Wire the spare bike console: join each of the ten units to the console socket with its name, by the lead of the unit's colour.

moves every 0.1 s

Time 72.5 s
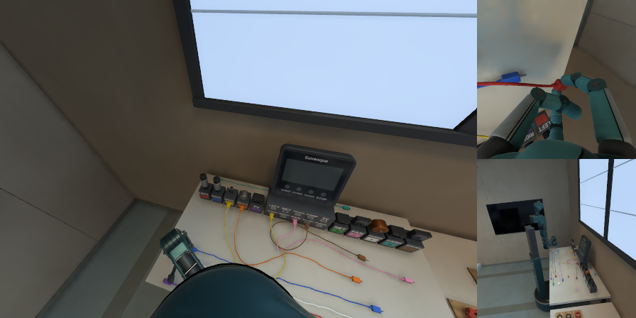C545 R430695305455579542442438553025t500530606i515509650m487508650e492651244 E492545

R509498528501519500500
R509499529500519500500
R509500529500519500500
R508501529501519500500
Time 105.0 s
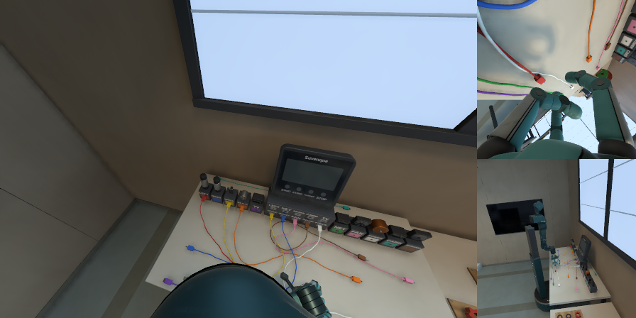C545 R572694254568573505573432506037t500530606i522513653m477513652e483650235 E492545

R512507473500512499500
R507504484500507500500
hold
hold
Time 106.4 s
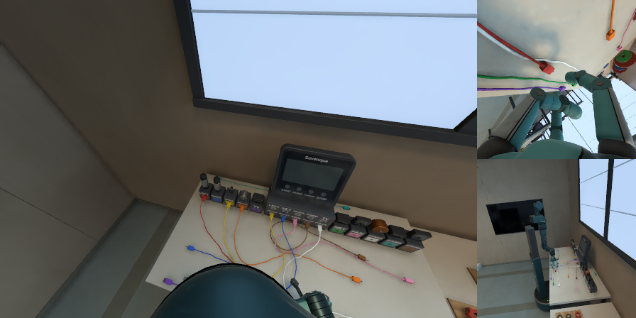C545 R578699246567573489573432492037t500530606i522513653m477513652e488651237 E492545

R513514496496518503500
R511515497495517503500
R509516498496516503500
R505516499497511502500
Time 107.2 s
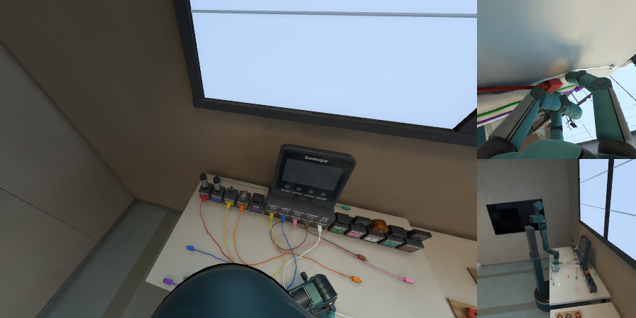C545 R581709245556575464571434475038t500530606i522513652m477513652e499651239 E492545

R485502510
R485502509i499499500
R487502507501499501500i498499500
R494501501506499498500i497498500
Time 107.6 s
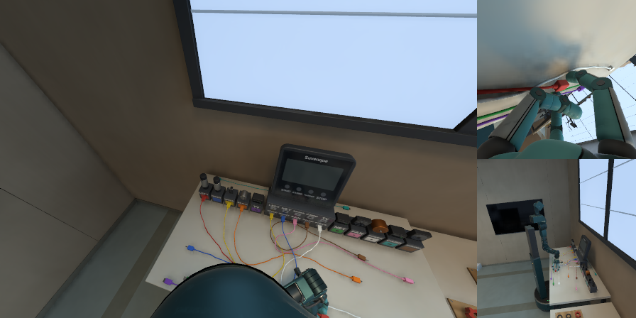C545 R576709249556575465571434474038t500529607i523513653m477513652e495651238 E492545

R501501495511499496500i495497499
R502500494508500497500
R501499498
Ri501500500
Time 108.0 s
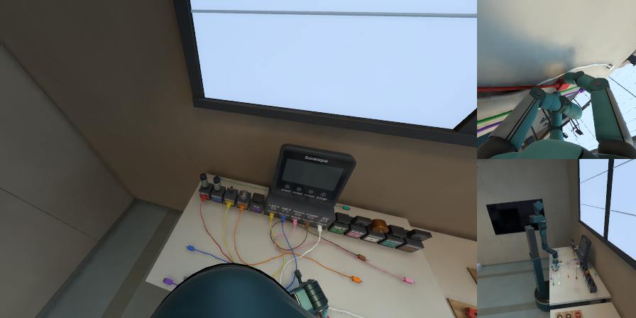C545 R576710248559576472568434468035t500530606i519511652m477513652e491651237 E492545

Ri503501500
hold
hold
Ri486492497m512493500
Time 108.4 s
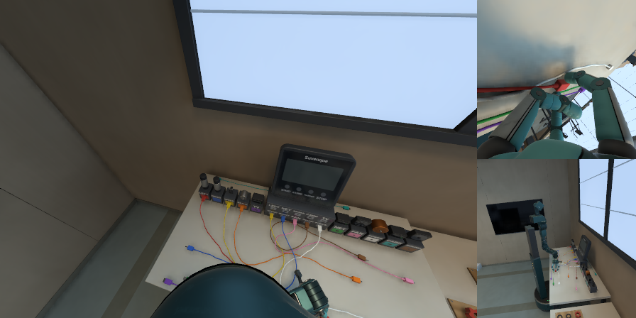C545 R576710248559575472568434468037t500529607i521512652m477513652e491651236 E492545

Ri479488488m521488488
Ri479488487m521488488
Ri480488486m521488487
Ri480489486m520488487
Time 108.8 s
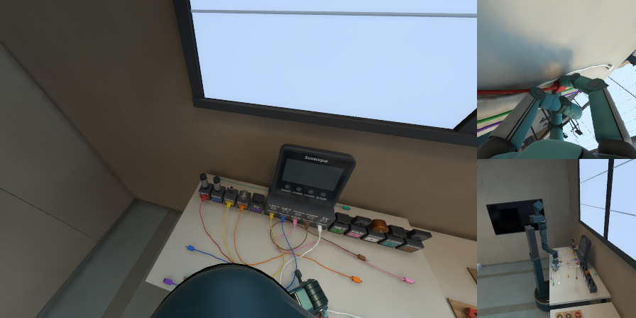C545 R576710248560575472568434468025t500530606i513507649m484509650e491651237 E492545

hold
Ri480489486
hold
hold
R498482501500496500500
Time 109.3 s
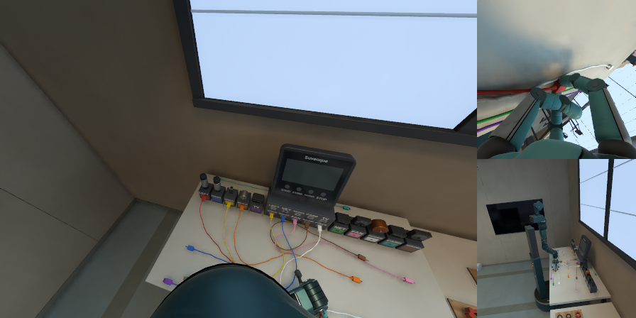C545 R576710248560575472568434468025t500530606i513507649m484509650e491651237 E492545

R496466504501491500500
R491468513501487500500
R485478522500483500500
R482487528500481500500
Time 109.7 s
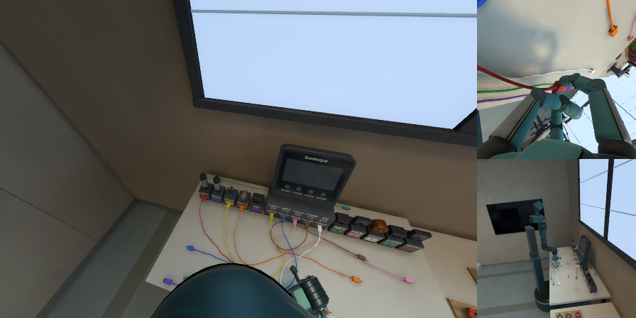C545 R572697253564576484573434481025t500529607i513507649m484509650e488651235 E492545

R481493531501481500500
R482496532501481500500
R481497531501481500500
R481498531501482500500
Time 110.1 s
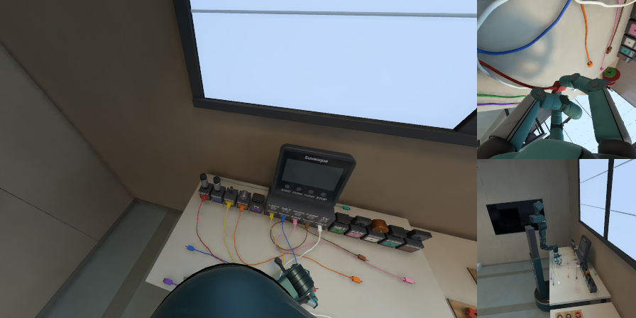C545 R564695267566575504575434501025t500530606i513507649m484509650e485650231 E492545

R482498531501482500500
R482498531501481500500
R482499531501481500500
R483499532501481500500
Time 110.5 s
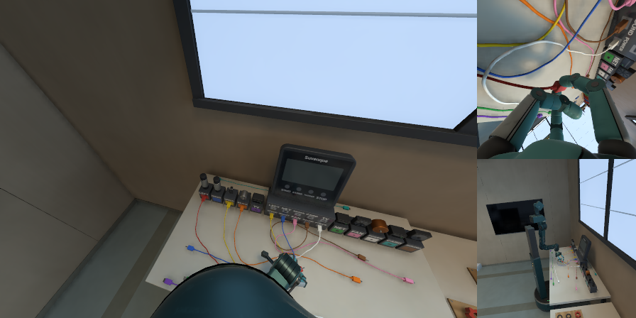C545 R556694282562575522572434521025t500529607i513507649m484509650e486650228 E492545

R483498532501481500500
R483497531501481500500
R483495531501481500500
R484492531501481500500
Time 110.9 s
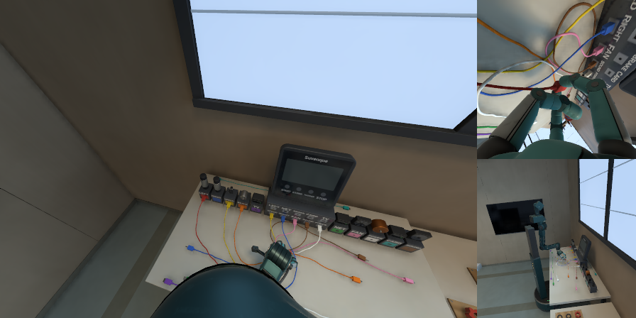C545 R549693296554575540563433540025t500530606i513507649m484509650e489650228 E492545

R484490531501481500500
R485489531501482501500
R485488531501482501500
R486488531502481499500
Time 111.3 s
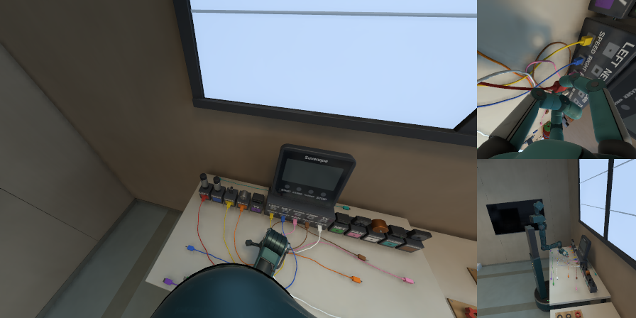C545 R541688310540574554550433555025t500529607i513507649m484509650e494651234 E492545

R488490532503481498500
R493494534502482499500
R498499535500483500500
R502505532499487501500
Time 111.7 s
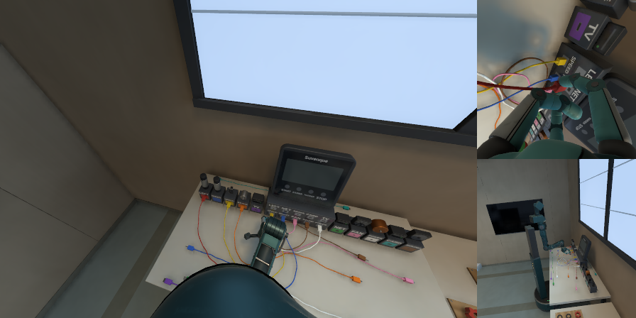C545 R538685325526572564533431565025t500530606i513507649m484509650e500651243 E492545

R505508526499492501500
R505506515499496501500
hold
hold
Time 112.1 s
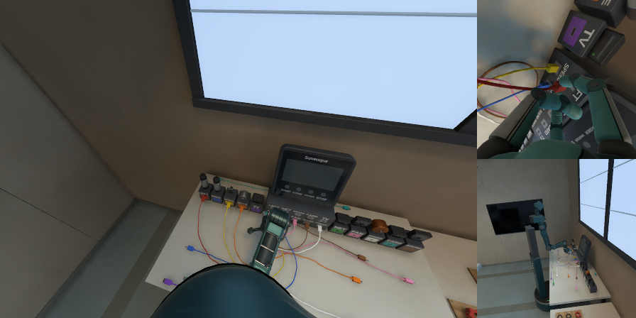C545 R539688331519574565528433568025t500529607i513507649m484509650e503650249 E492545

hold
hold
hold
R502500506500500499500
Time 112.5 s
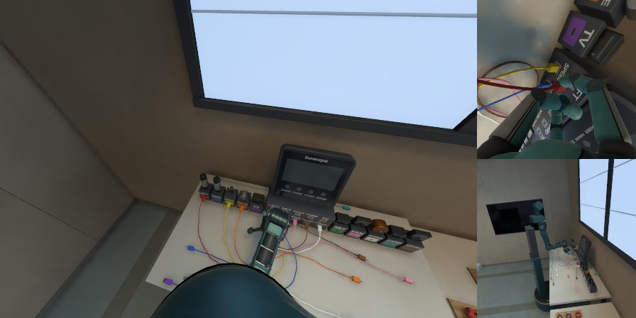C545 R539688332520573565528432568025t500530606i513507649m484509650e503650250 E492545

R503500512
R504500516
R505501517500501500500
R505501516501501503500
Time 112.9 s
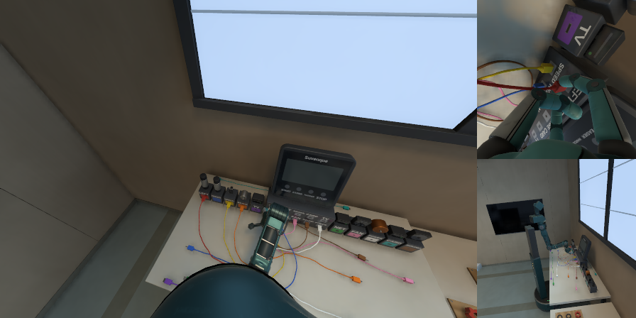C545 R540688337520574565528432568025t500529607i512507648m484509650e505649255 E492545

R505500515503500506500
R505499513502500501500
R504500513499500495500
R504501513498500491500
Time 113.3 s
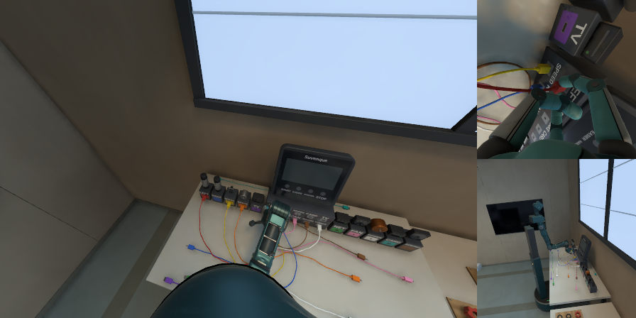C545 R541688340519574565529433568025t500530606i512507648m484509649e507649258 E492545

R504500513499500491500
R504500513501500498500
R505500513503500505500
R506500513503499508500
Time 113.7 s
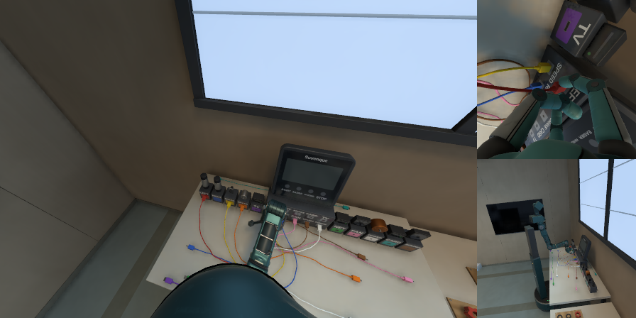C545 R541688340522574564528432568025t500529607i512507648m484509649e506649258 E492545

R506500514503499507500
R505500514502500501500
R503501512499500495500
R503500511498500491500
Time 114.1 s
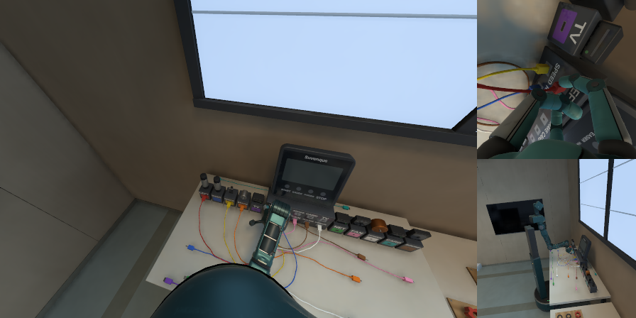C545 R541688340519574565529433568025t500530606i512507648m483510649e507649258 E492545

R503500511499500492500
R502500508501500498500
R502499504502500504500
R502499504502500504500
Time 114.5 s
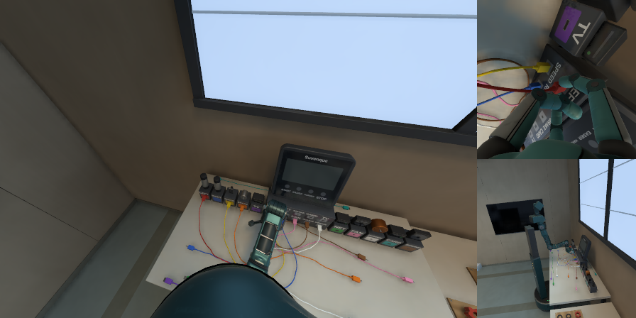C545 R541688340522573564527432568025t500529607i512507648m484510649e506649257 E492545

hold
hold
Ri510506498m490506500
Rm489506498
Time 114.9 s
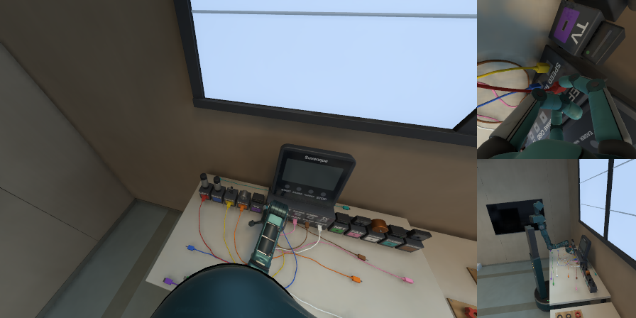C545 R541688340521573565528432568026t500530606i512507647m483510649e506649257 E492545

Ri510506498m490506497
Ri513507500m494504500
Ri508505504m501500503
Ri507504506m503498504
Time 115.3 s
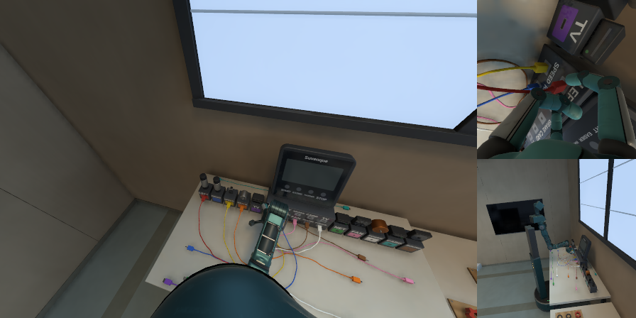C545 R541688340521573565528432568042t500530606i523514645m473516648e506649257 E492545

Ri500500505m504497502
Ri498499504m503498501
Ri498499504
Ri500500504
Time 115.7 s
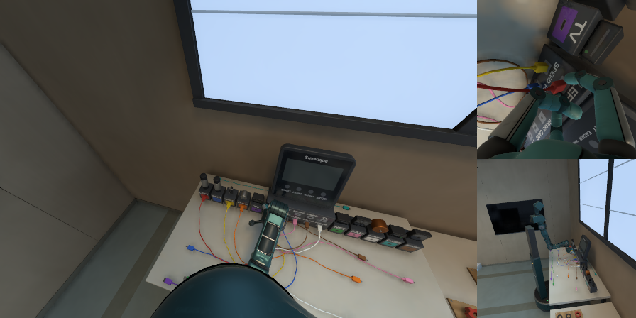C545 R541688340521573565528432567036t500530607i520512650m477513651e506649257 E492545

Ri504502503
Ri508505502
R500499499i512507500
R496493487500502500500i511506497
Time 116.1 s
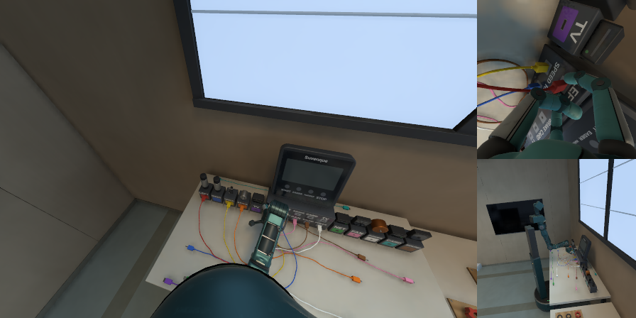C545 R541688340521573565528432567037t500530606i522513651m477513651e506649256 E492545

R491486473502504500500i510506496
R488483464504509498500i500500498
R490484463506513497500i495497502m500500501
R498490463506516498500i493496504
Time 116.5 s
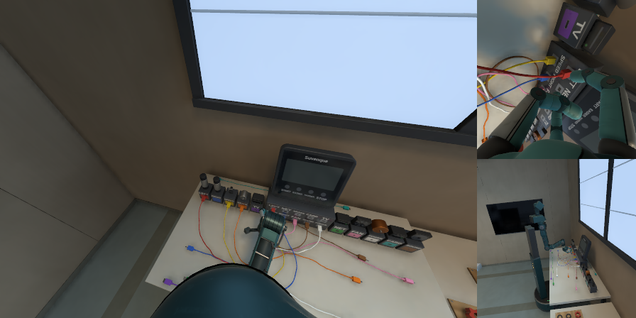C545 R537681326531569566534427560042t500529607i528516649m477513651e499651243 E492545

R509497465503517500500i494497503
R520505471499517502500
R528512477495516503500m501500501
R532515482494516503500i499499501
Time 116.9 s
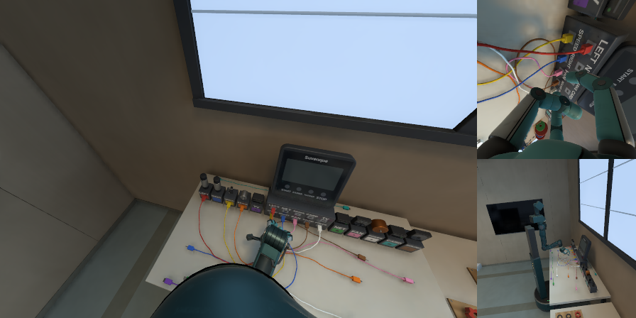C545 R545682313545570556549428550038t500530606i523513652m477513652e495651236 E492545

R533515484494516503500
R533514484496517503500
R535512483498517502500
R537510482498518500500
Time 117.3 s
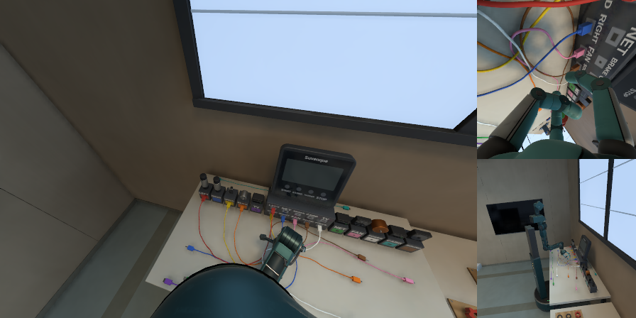C545 R560689305553575540563433540037t500529607i522513653m478513653e499651241 E492545

R538507482499518500500
R538504483499518500500
R539502482499518500500
R539502482499517500500
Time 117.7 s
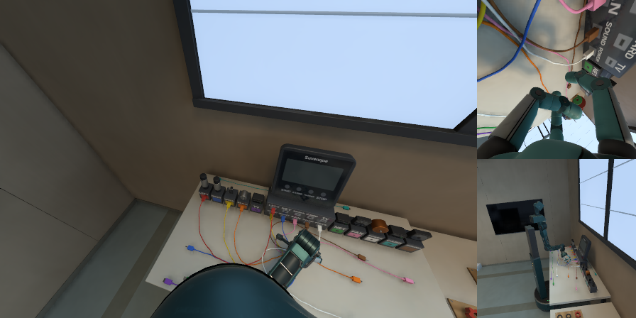C545 R577691297562575523572434523037t500530606i522513653m478513653e505651245 E492545

R539502482499517500500
R539502483499518500500
R539503483499518500500
R539505482499518500500
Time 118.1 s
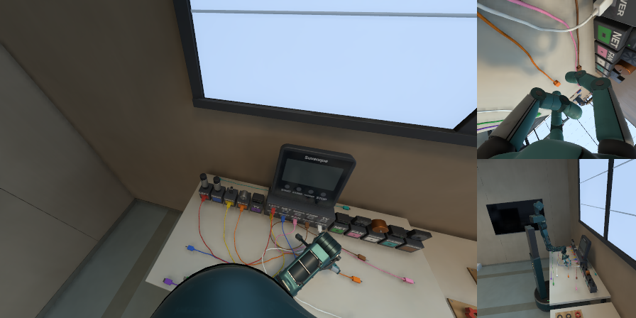C545 R594692289565576505576435504037t500530606i522513653m478513653e516648251 E492545

R539506482499518500500
R539507483499517500500
R538507483499516500500
R534506485499514500500
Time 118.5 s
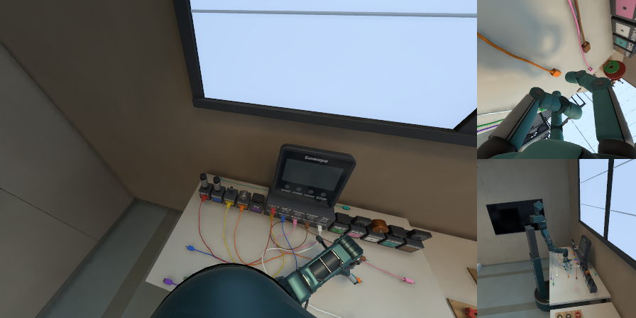C545 R611695280564576488574435485037t500530607i522513653m478513653e529644255 E492545

R527505488500511500500
R516503493500506500500
hold
hold
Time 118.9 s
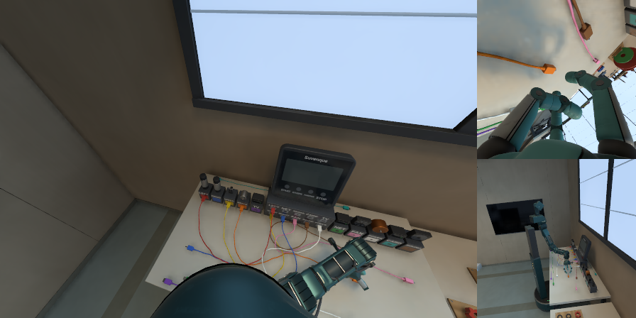C545 R619697277562576480573435478037t500530606i522513653m478513653e536640256 E492545

hold
hold
R502511499500501499500
R503521498
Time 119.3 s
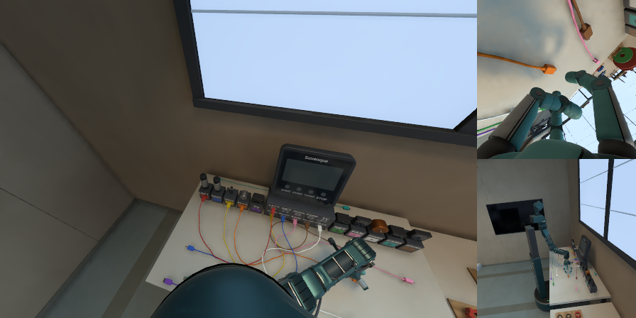C545 R619698277563575480572434477037t500530607i522513653m478513653e536640256 E492545

R503524498500502500500
R502521499
R501517499
R500513499501500499500
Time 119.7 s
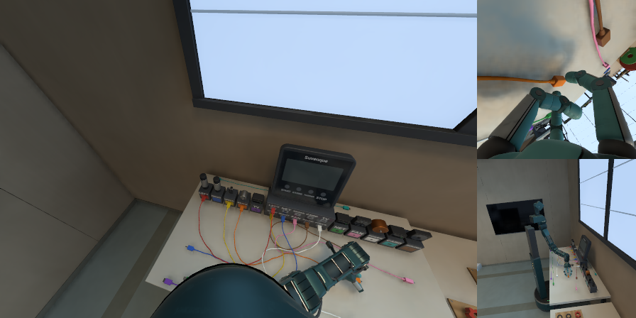C545 R620708276562575479572434476037t500530606i522513653m478513653e538639257 E492545

R500507500
hold
hold
hold
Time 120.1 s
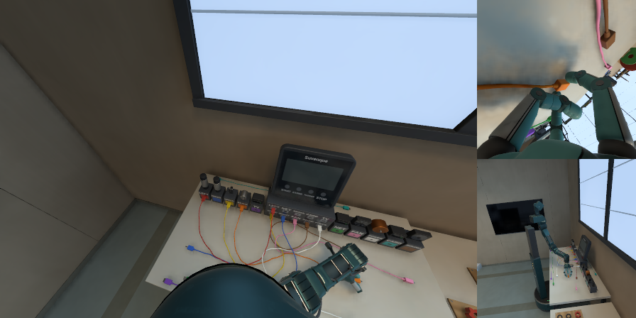C545 R620709276563575480571434476037t500530607i522513653m478513653e538639257 E492545

Ri487493499m513493499
Ri478488488m521488488
Ri479488488m521488488
R499500500i479488486m521488486
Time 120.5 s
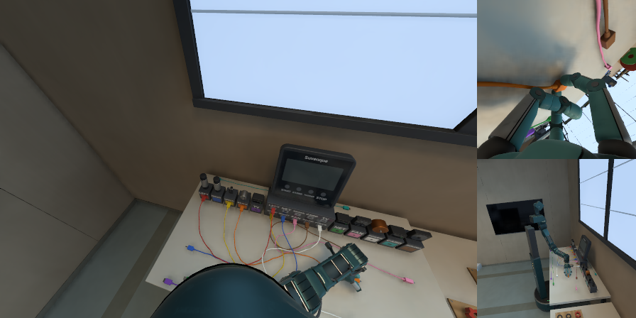C545 R620709276563575480571434476025t500530606i514508650m485508650e538639257 E492545

Ri480488486m520488486
hold
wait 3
R499483500500496500500
R496468500500491500500
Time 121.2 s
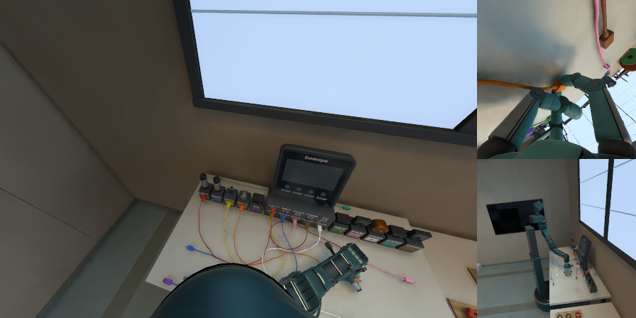C545 R620707276563575481572434477025t500530607i514508650m486508650e537639256 E492545

R487468503500487500500
R479477506500484500500
R473485509500482499500
R470492510500482499500
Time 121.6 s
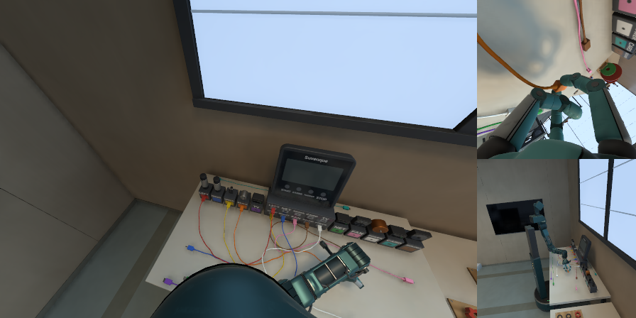C545 R612696279566575496574434494025t500530606i514508650m486508650e527645252 E492545

R469496510500482499500
R470497509500482499500
R470498509500482500500
R469499508500482500500
